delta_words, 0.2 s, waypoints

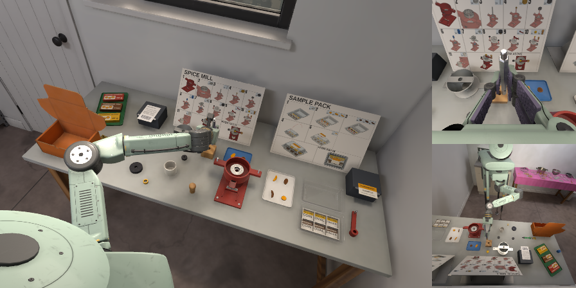R 48 814 813, 23 57 79, 96 0 -29, 11. Base. Camera 1004, 5 74 67, 100 -7 0

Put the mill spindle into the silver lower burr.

R right 27 up 25 near 36 tipaway 0 close 11
